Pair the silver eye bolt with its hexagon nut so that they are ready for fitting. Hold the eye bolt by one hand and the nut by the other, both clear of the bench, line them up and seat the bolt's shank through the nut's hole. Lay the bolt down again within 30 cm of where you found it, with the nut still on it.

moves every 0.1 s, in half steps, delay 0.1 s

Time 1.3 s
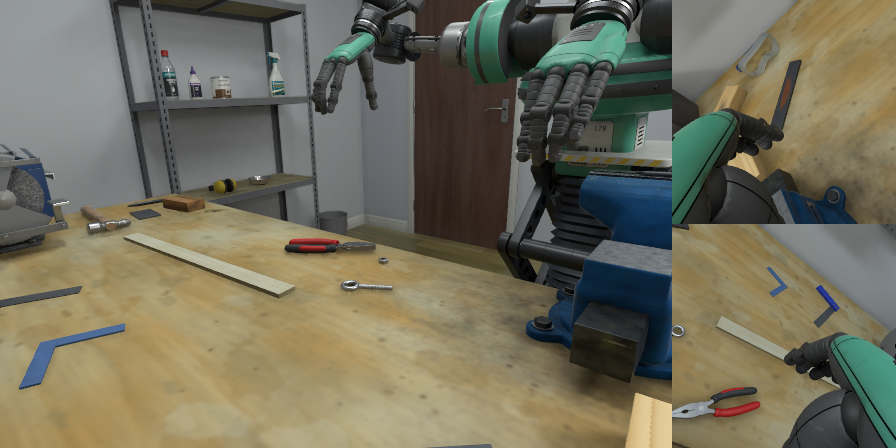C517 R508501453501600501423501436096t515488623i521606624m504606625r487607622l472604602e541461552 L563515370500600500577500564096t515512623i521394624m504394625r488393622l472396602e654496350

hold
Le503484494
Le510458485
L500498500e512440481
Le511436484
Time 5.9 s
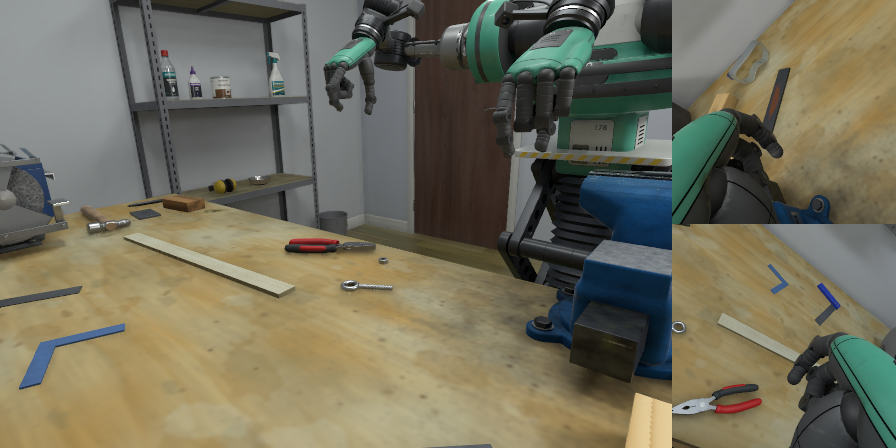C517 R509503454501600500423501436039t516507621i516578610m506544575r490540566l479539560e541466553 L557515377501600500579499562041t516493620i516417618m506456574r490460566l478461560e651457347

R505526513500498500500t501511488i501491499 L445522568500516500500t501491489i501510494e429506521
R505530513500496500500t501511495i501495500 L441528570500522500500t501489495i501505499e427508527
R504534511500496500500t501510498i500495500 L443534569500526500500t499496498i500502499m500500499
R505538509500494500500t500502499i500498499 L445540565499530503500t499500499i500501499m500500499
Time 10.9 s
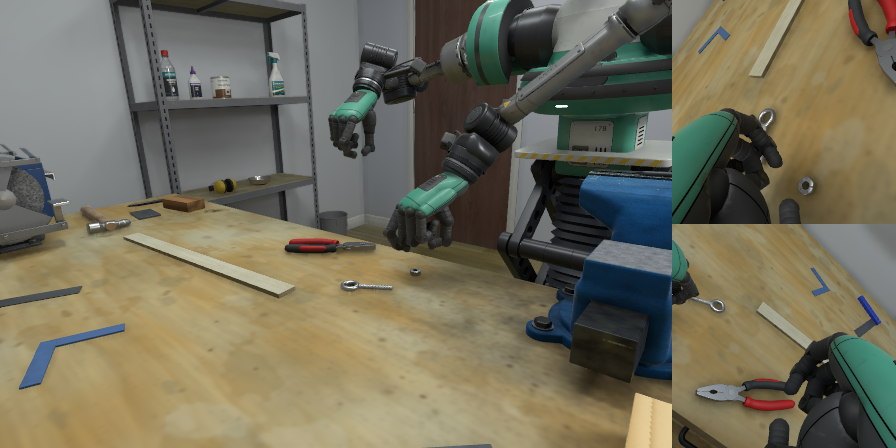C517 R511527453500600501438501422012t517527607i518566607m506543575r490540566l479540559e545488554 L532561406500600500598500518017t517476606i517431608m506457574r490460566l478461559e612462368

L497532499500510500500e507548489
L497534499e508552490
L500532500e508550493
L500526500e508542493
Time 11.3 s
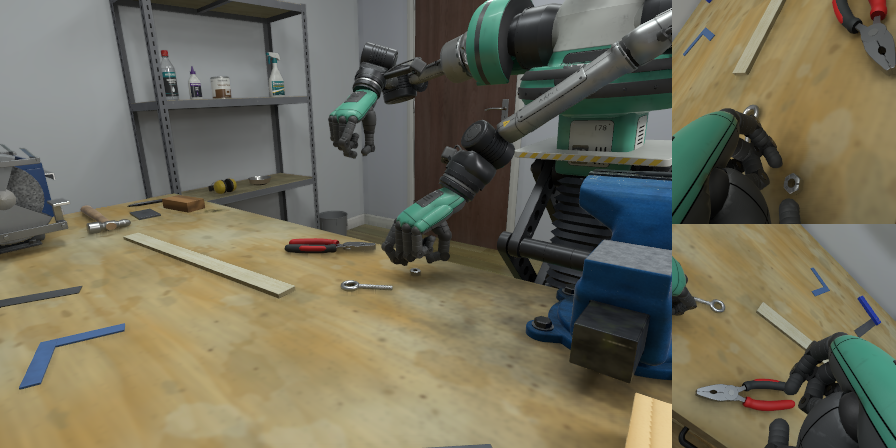C517 R511527453500600501438501422012t517527607i518566607m506543575r490540566l479540559e545488554 L531567407500600500599500513017t517476606i517431608m506457574r490460566l478461560e613471366

L500520500e507534496
L500514500e507526496
L499506498e505518497
Le503512498
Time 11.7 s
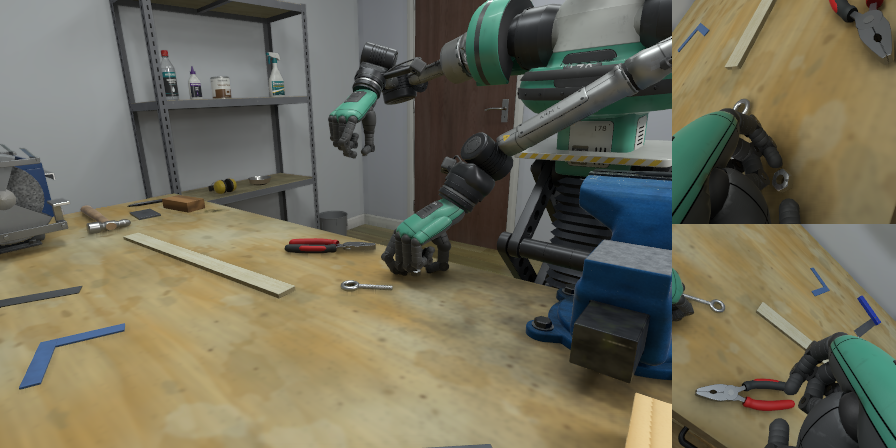C517 R511527453500600501438501422012t517527607i518566607m506543575r490540566l479540559e545488554 L531571407500600500599500513017t517476606i517431607m506457574r490460566l478461559e614478365

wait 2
Li499499501
hold
L500506500
L502510499e506518499
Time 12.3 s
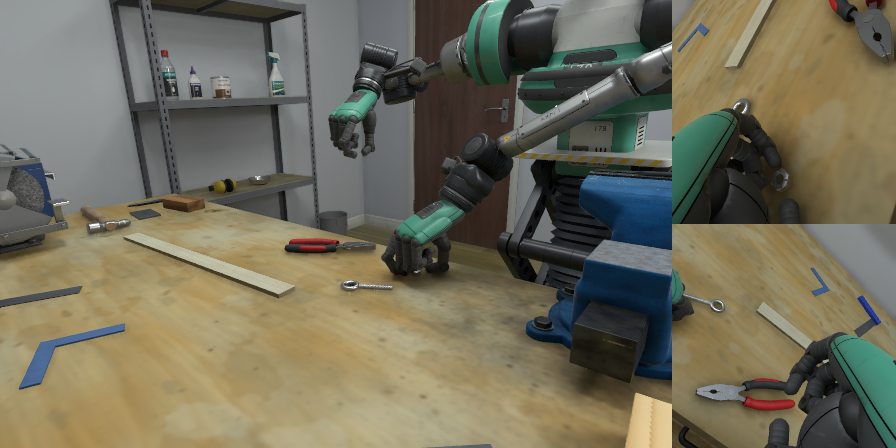C517 R511527453500600501438501422012t517527607i518566607m506543575r490540566l479540559e545488554 L531571407500600500599500513017t517476606i517431607m506457574r490460566l478461559e615480365

L502510499e508524498
L502512499e506522499
Lt501500501e503516501
hold
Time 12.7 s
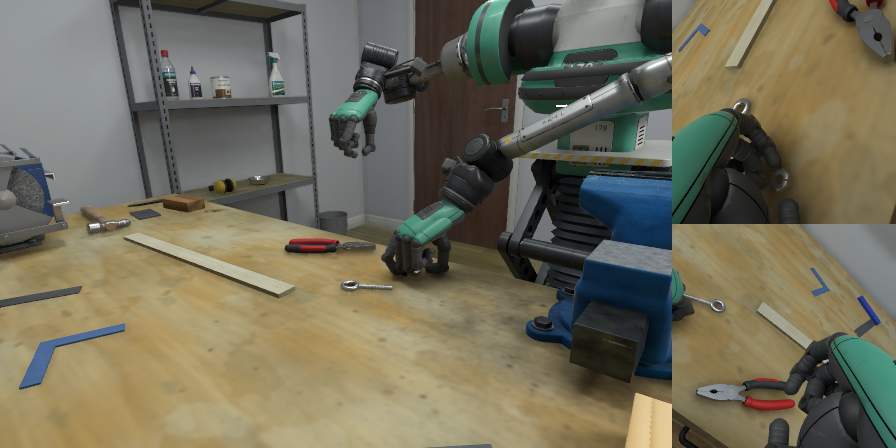C517 R511527453500600501438500422012t517527607i518566607m506543575r490540566l479540559e545488554 L531571407499600500599501513017t517476606i517431607m506457574r490460566l478461559e616483364

Li499498502
hold
Lt501498501i500501502
L499508498t501495501i500504501
L498504497
Li500504500
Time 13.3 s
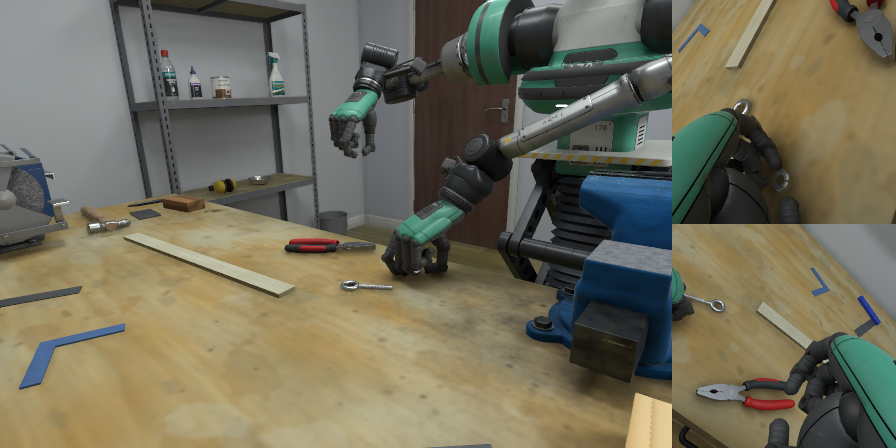C517 R511527453500600501438500422012t517527607i518566607m506543575r490540566l479540559e545488554 L531571407500600500599500513014t517473606i517433607m506457574r490460566l478461559e616483364

L501504497i500505501
Lt500498500
Lt500498500i501504501
Lt500497500i501505500
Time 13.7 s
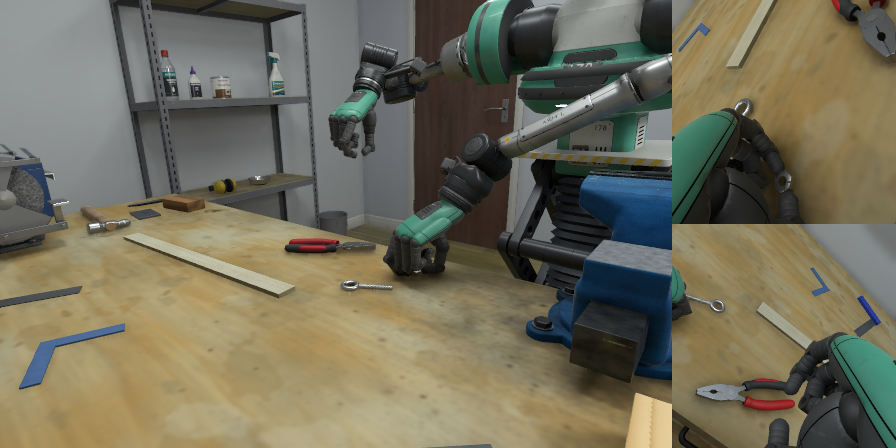C517 R511527453500600501438501422012t517527607i518566607m506543575r490540566l479540559e545488554 L531571406500600500599500513008t518470607i518438608m506457574r490460566l478461559e616483364

Lt500497500
R500500500 Li500502500
Lt500499499i500501499
Lt500497498i500504498m500500497r500500497l501500498
Lt501496497i501506497
L501502502i501505498m500500497r500500497l501499497
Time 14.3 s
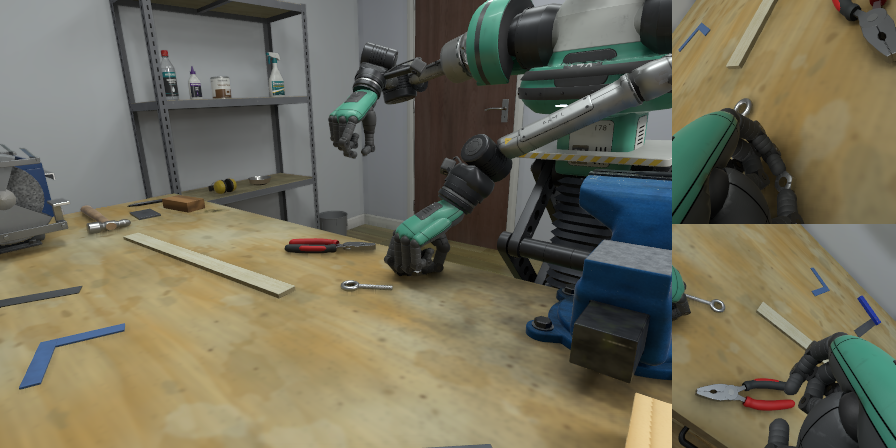C517 R511527453500600501438501422012t517527607i518566607m506543575r490540566l479540559e545488554 L531571406500600500599500513004t518468606i518440607m506457574r490460565l478461559e617483364

L503496501t500495498i501506498m500500497r500500497
L503490501m500500497r500500497l501500498
L500476500m500500497r500500497l500500498
L499462498i501507497m500500497r500500497l500500498
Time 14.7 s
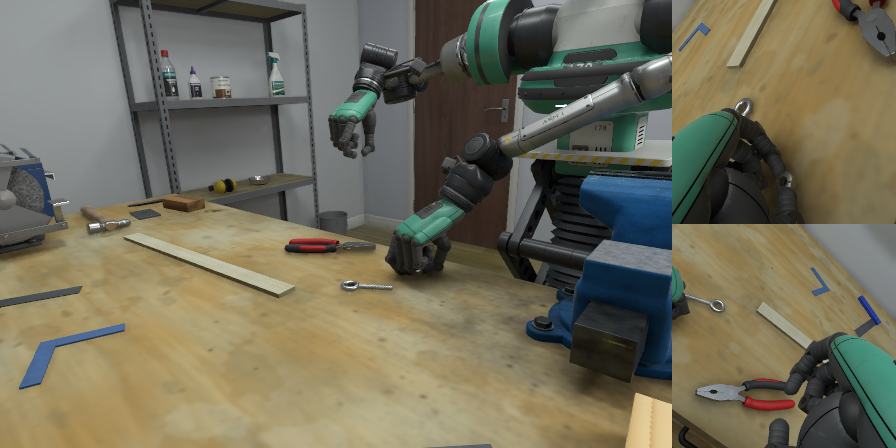C517 R511527453500600501438501422012t517527607i518566607m506543575r490540566l479540559e545488554 L531571406500600500599500513004t518467606i518440608m506456569r490460562l479460556e617483364

R501504497500498500500 L500446496
R501510490500494500500 L499436494503500501500m500500497r500499497l500499498e511458484
R499520479500488500500 L497424488505498504500e518454480
R496530470500484500500 L498414480508498509500e530456475
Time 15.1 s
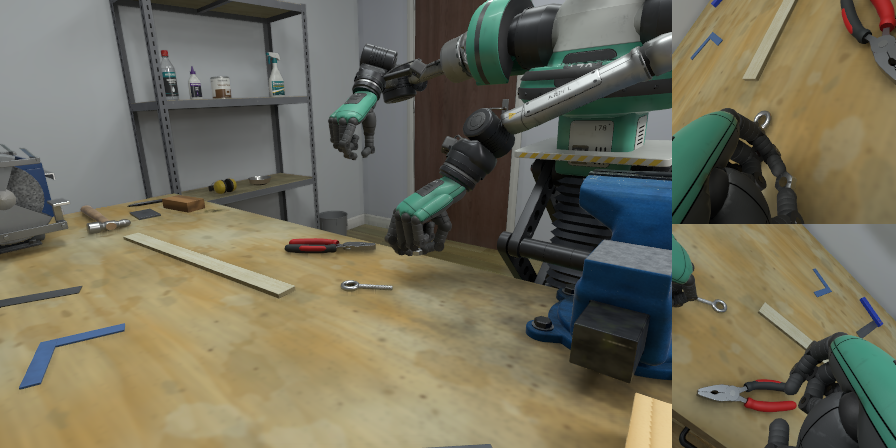C517 R511528452500600501439501421012t517527607i518566607m506543575r490540566l479540559e544487554 L531560406499600501599501513004t518467606i518441608m506456566r490460559l479460554e618476361

R493536457498480501500 L497406472514496515500m500499498r500499499l500499498e548462467
R493544441498474501500 L497404464519494521500e559470463
R493550425500472500500 L500410456524492525500
R490550413500470500500 L498416450527490530500m500499499r499499499
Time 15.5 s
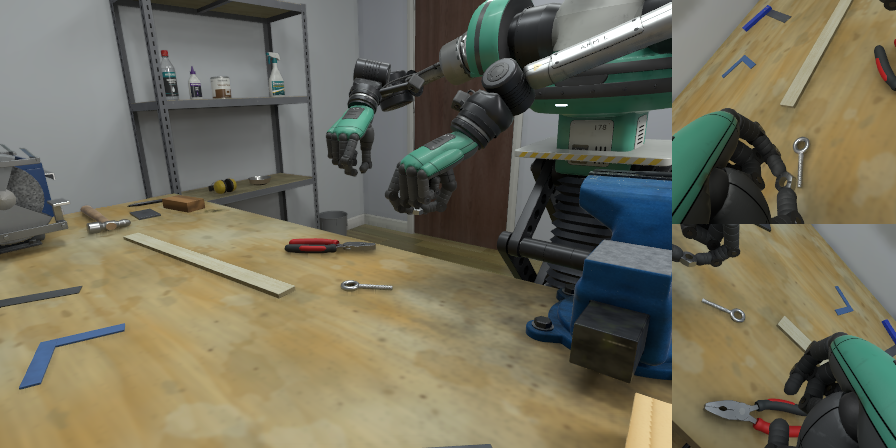C517 R510534445500600500450500414012t517527607i518566607m506543575r490540566l479540559e541495547 L530543401491599508598508516004t518467606i518441608m506456564r490459557l478458552e628468355

R488546405498472501500 L495424445529488534500
R489544402498474501500 L495432445530488538500
R488540405498480501500 L496442446528488539500
R488536412498488501500 L497450448525488539500
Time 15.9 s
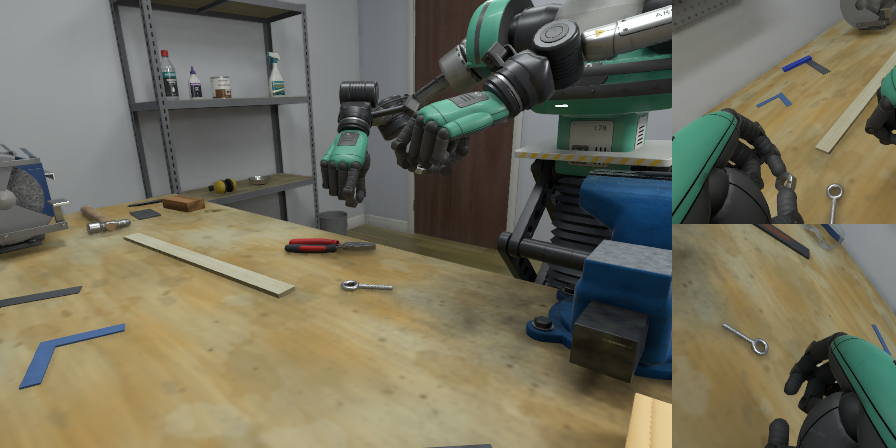C517 R507546424500600500472500404012t517527607i518566607m506543575r490540566l479540559e537511526 L528524390464589527591529529005t518467606i518441608m506455562r490458556l478458551e644472348

R489532423 L498460453523490535500
R491528433500500500500 L497470460519492533500
R492522447 L497480467515492526500
R493518460 L496486474511494519500
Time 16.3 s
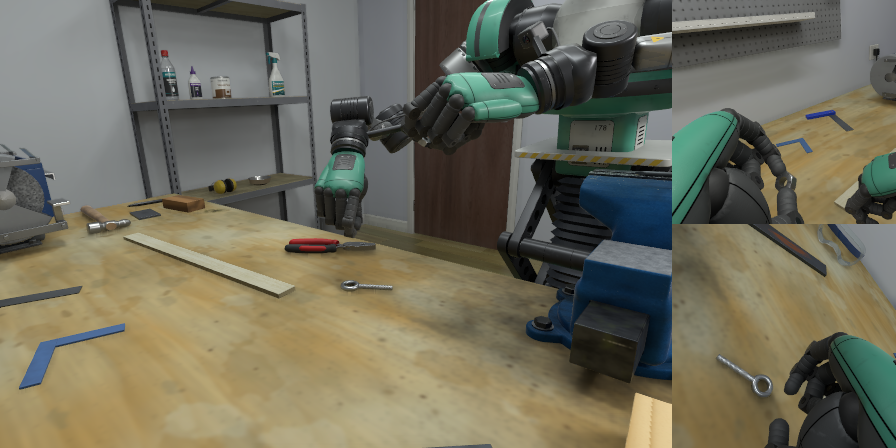C517 R505553406500600501478501403012t517527607i518566607m506543575r490540566l479540559e536516508 L526514380440571537579545541005t518467606i518441608m506455562r490458556l478458551e655483346

R495514475 L498490480508496514500
R496510486 L499494487
L500498496502498503500
hold
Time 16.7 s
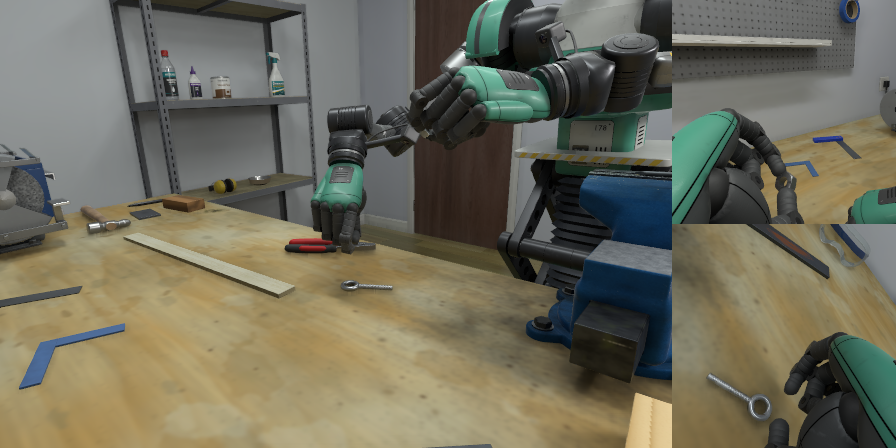C517 R504556400500600501477501403012t517527607i518566607m506543575r490540566l479540559e537517502 L526511376432562539573550547005t518467606i518441608m506455562r490458556l478458551e658490347

hold
hold
R503504498 L500500500
R508512493
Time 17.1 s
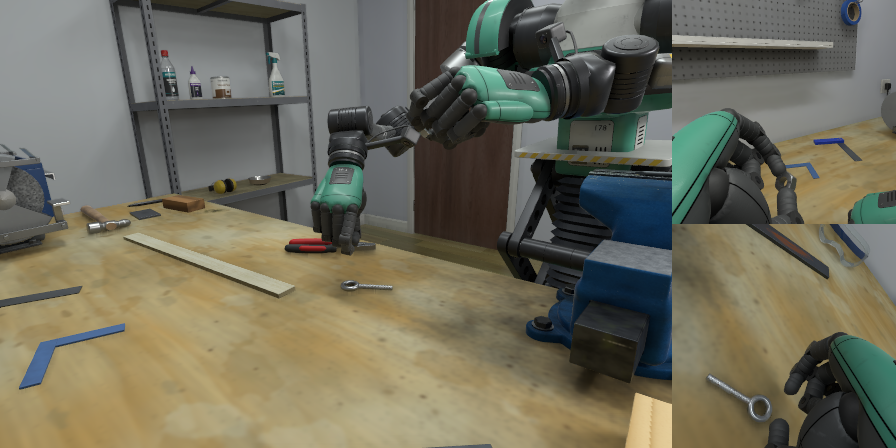C517 R504556399500600500477500403012t517527607i518566607m506543575r490540566l479540559e537517502 L525511376432562539572550547005t518467606i518441608m506455562r490458556l478458551e658491348

R516522488500498500500
R520532486
R518538487500498500500
R513538490
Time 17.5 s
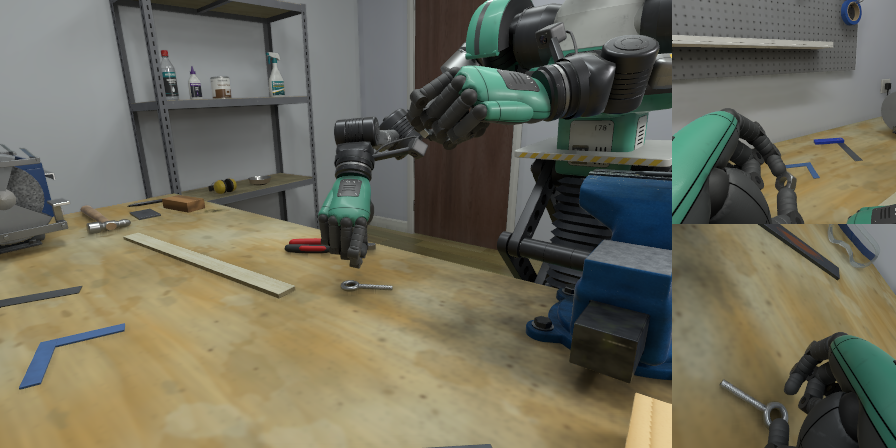C517 R508561397500600500478500402012t517527607i518566607m506543575r490540566l479540559e538519500 L525511376432562539572550547005t518467606i518441608m506455562r490458556l478458551e658491348

R509534495
R505530497
R502524499
R500518500
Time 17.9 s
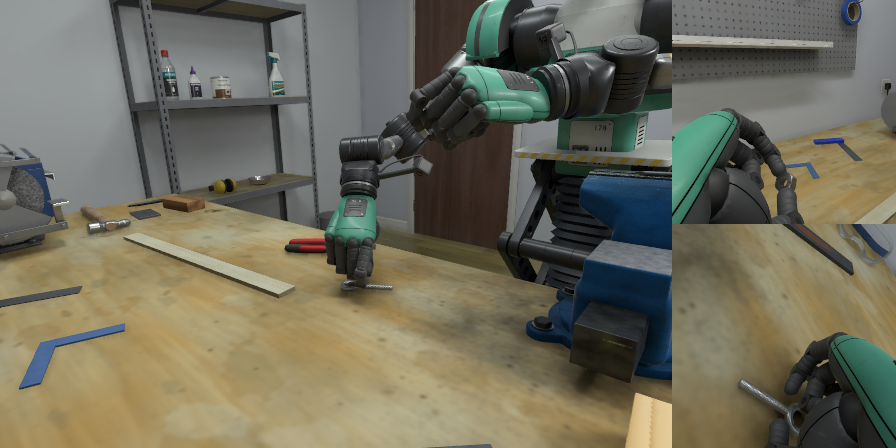C517 R509569396500600500479500402012t517527607i518566607m506543575r490540566l479540559e540521499 L525511376432562539572550547005t518467606i518441608m506455562r490458556l478458551e658491348

R500512500
R500508500
hold
hold
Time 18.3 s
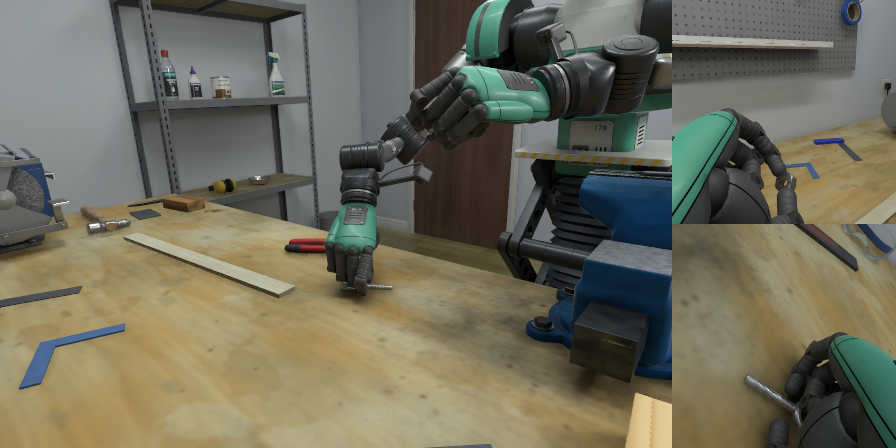C517 R509571396500600500478500402012t517527607i518566607m506543575r490540566l479540559e541522499 L525511376432562539572550547005t518467606i518441608m506455562r490458556l478458551e658491348

R500504500
R500506500
R501508502 Li501507496r500499500
R501510502t500501500i499501501 Lt499496499
hold
R500510500
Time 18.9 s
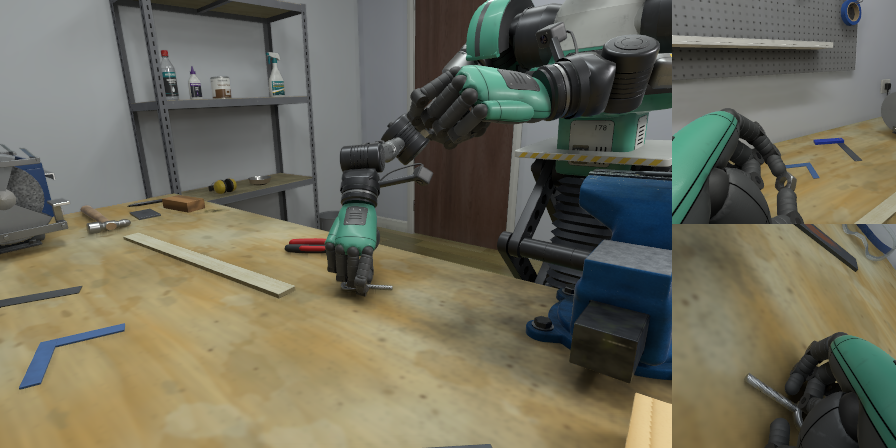C517 R509571396500600500478500402012t517528606i517566607m506543575r490540566l479540559e541522499 L526511376432562539572550547005t517467606i518441608m506455562r490457556l478458551e658491348

hold
hold
R499506498t501502500i500499501
R500502496t500505500i500496501
hold
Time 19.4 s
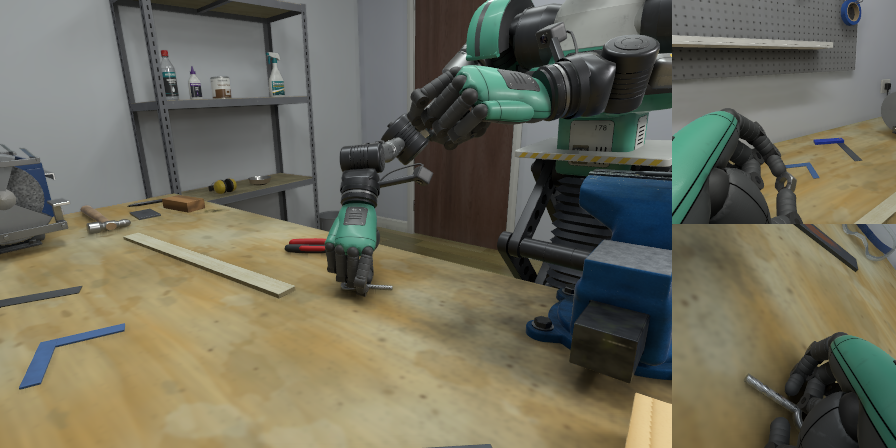C517 R509571395500600500478500402010t517529606i518565607m506543574r490540566l479540559e541522498 L526511376432562539572550547005t517467607i518441608m506455562r490457556l478458551e658491348

Ri500496501
Ri500496501
Rt500501500i500496500
Rt500502500i500495500
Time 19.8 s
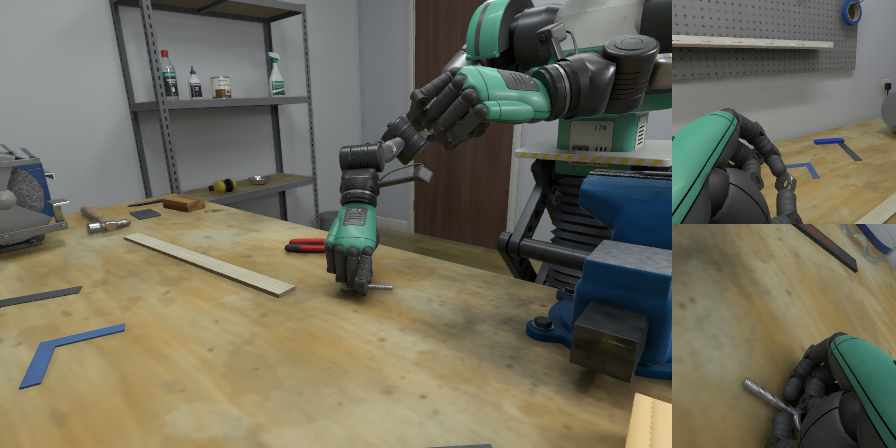C517 R509571395500600500478500402003t517533606i518560608m506543574r490540566l479540559e541522498 L525511376432562539572550547005t517467607i518441608m506455562r490457556l478458551e658491348

Rt500503500i500495500
Rt500503500i500496500
Rt500503500i500496500
Rt500498500i500498500
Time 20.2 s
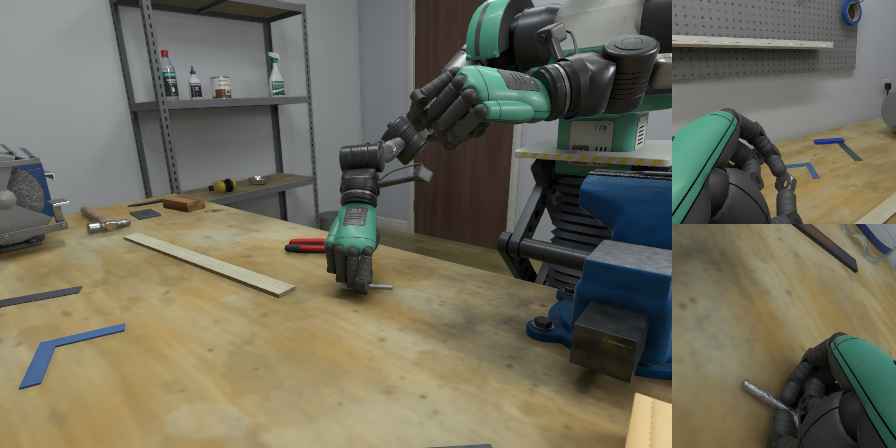C517 R509571395500600500478500402000t517536606i519556607m506543574r490540566l479540559e541522498 L525511376432562539572550547005t517467607i518441608m506455562r490457556l478458551e658491348

Rt500500499i500499499m500500499r500500499
Rt501502498i501497498m500500497r500500497l500500498
hold
Rt501503499m500500497r500500497l501500497
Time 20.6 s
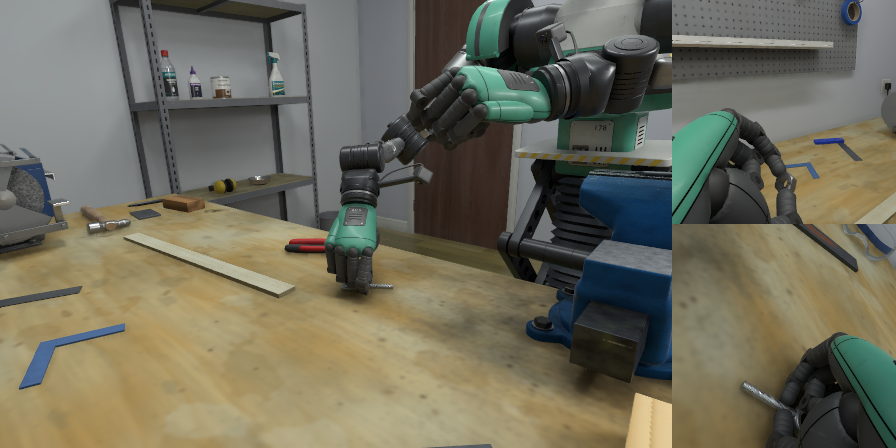C517 R509571395500600500478500402000t517536605i519555607m506543573r490540564l478540558e541522498 L525511376432562539572550547005t517467607i518441608m506455562r490457556l478458551e658491348

R501496502t500503499i500497499m500500497r500500497 L500498500
R501488502t500504499i500496499m500500497l501501498 L502496499
R500472500t500505498m500500497r500500497l500500498 L503496498
R501458497t501506498i501495498m500500497l500500498 L506494499
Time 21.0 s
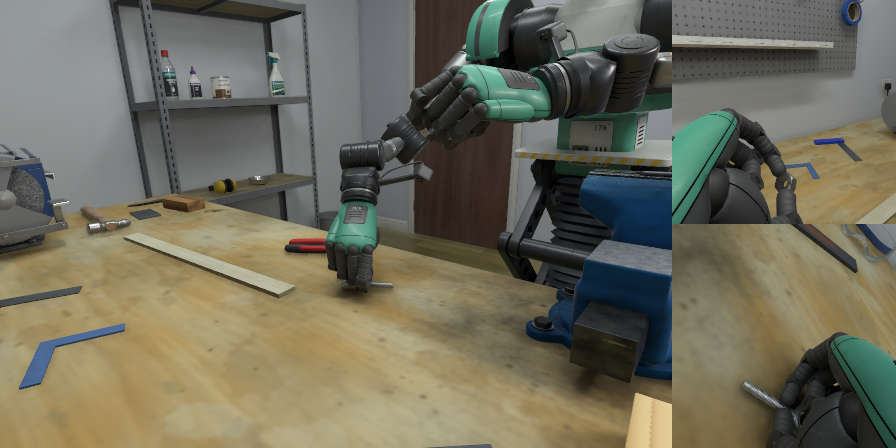C517 R509570395500600500478500402000t517536606i519554607m506543569r490540561l479540555e541522498 L526510376432562539572550547005t517467607i518441608m506455562r490457556l478458551e658491348

R502442496499500498500i501494497m500500497r500501497l500500498 L510492497
R501432495499502494500m500500497l500501498 L510490494
R502420492497506488500m500500497r500501498l500501498 L512488493
R504412486496508481500m500501498r500501498 L513490495
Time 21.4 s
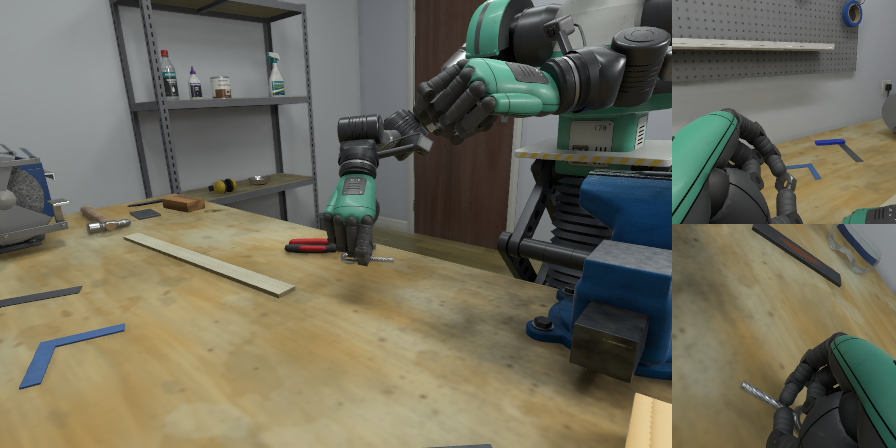C517 R509557394503600499477500403000t518537606i519554608m506544565r490541558l478541553e539519498 L527509375432562539572550547005t517467607i518441608m506455562r490457556l478458551e660490347

R505406481493512472500m500501498l500501499 L506496499
R506408478488516463500 L497502502t501496498
R507418477484520458500m500501499r499501499l500501499 L490506503
R509430476483522456500 L490510506
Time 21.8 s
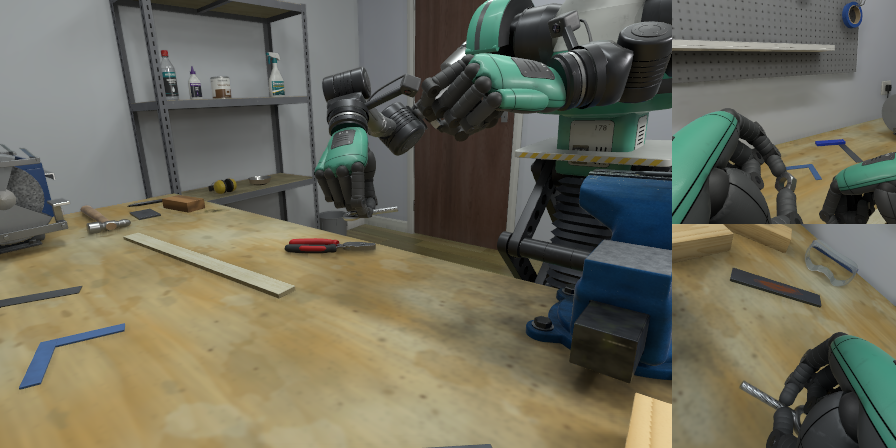C517 R511538390524597491467500405000t518537606i519554608m506545563r490542557l478542551e536515493 L528508374432562539572550547005t517467607i518441608m506455562r490457556l478458551e661489347

R509442476484520461500 L491508508
R508456479484516465500 L491506505
R509468481485514471500 L495504503
R510478485490512478500 L495504503
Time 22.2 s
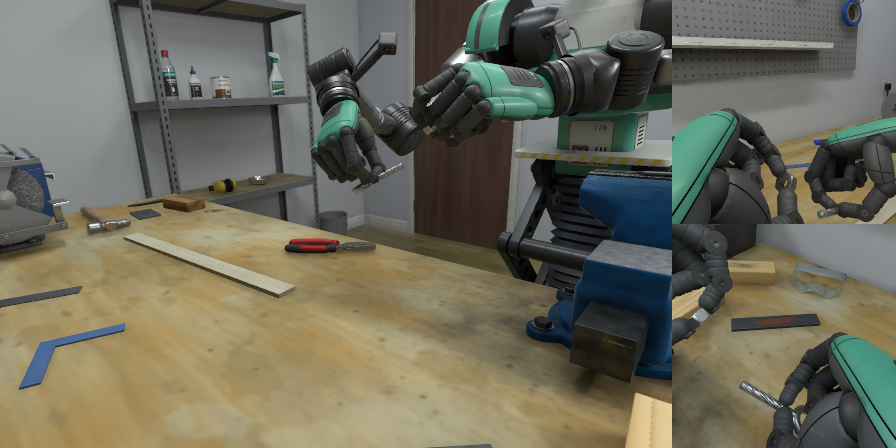C517 R514526384548584476455500411000t518537606i519554608m506545562r489542556l478542551e537515489 L526510375432562539573550547005t518467607i518441608m506455562r490457556l478458551e659490347

R509484488493506488500 L497502502e495498499
R507488491496502493500 L498502501e497498499
hold
hold
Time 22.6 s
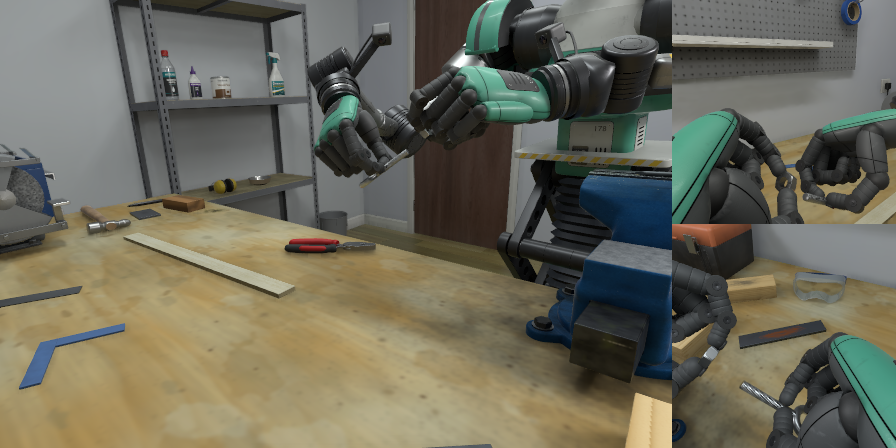C517 R516523382554579470451500413000t518537606i519554608m506545562r489542556l478542551e538516488 L525511376432562539572550547005t518467607i518441608m506455562r490457556l478458551e658491347

hold
Ri501493496r500501500l501499501
R500498500
hold
Rl501499501
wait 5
R506494499500504496500
R511488496499506491500
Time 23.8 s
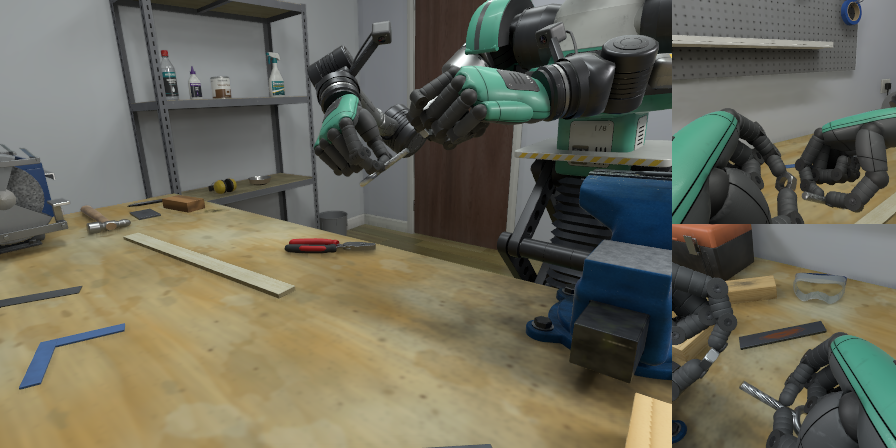C517 R516523382554579470451500413000t518537606i519554608m506545562r490543557l479541552e538516487 L525511376432562539572550547005t518467607i518441608m506455562r490457556l478458551e658491347

R515486494499506491500
R515486494500504493500
R510490494500502496500
R507492496
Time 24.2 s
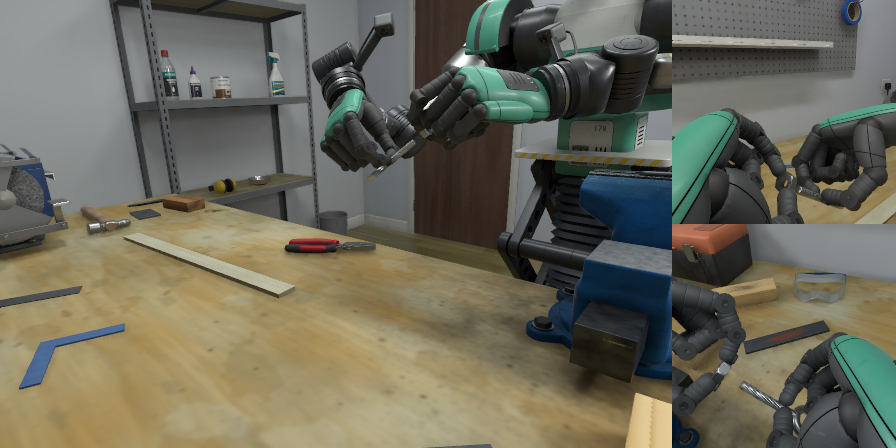C517 R519520380557575468448503415000t518537606i519554608m506545562r490543557l479541552e538516487 L525511376432562539572550547005t518467607i518441608m506455562r490457556l478458551e658491347

R503496498
hold
hold
R503496498
